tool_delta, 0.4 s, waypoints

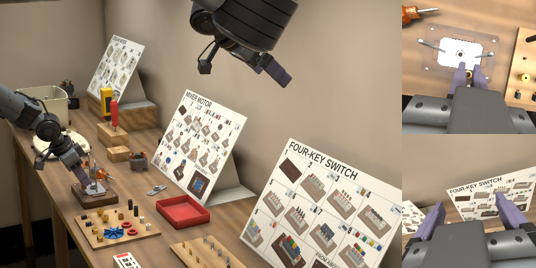R 153 239 1173, 66 65 37, 42 10 -90, 94. L -358 649 1546, 41 89 21, 45 0 -89, 15. Base. Camera 720, 0 31 95, 100 0 0

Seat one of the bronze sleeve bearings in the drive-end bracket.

R500500500 L525480515501500500492 B500500500
